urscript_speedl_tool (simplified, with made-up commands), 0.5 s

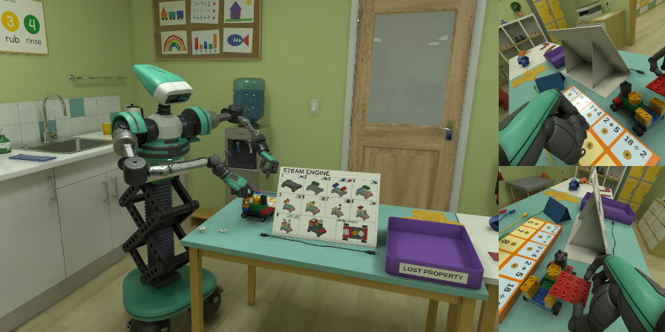R -24 538 1652, 18 92 34, 89 -1 -45, 27, tips 16 18 107, 17 75 108, 6 45 63, -11 43 56, -22 41 51. L 93 497 1856, -14 94 -32, -77 11 63, 0, tips 21 -44 80, 17 -48 124, 6 -44 75, -10 -40 66, -22 -38 60. Base. Camera 655, 0 23 97, 100 -1 0

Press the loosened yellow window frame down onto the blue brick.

right: speedl(in_tool([-0.001, 0.000, 0.000, 0.00, 0.00, 0.00]), a=5)
right: rq_move(225)
right: set_thumb([0.000, 0.000, 0.000])
right: set_index([0.000, 0.000, 0.000])
right: set_middle([0.000, 0.000, 0.000])
right: set_ring([0.000, 0.000, 0.000])
right: set_little([0.000, 0.000, 0.000])
left: speedl(in_tool([0.091, -0.016, 0.030, -0.02, -0.02, 0.69]), a=5)
left: rq_move(255)
left: set_thumb([0.000, 0.000, 0.000])
left: set_index([0.000, 0.000, 0.000])
left: set_middle([0.000, 0.000, 0.000])
left: set_ring([0.000, 0.000, 0.000])
left: set_little([0.000, 0.000, 0.000])
set_base([0.000, 0.000, 0.000])
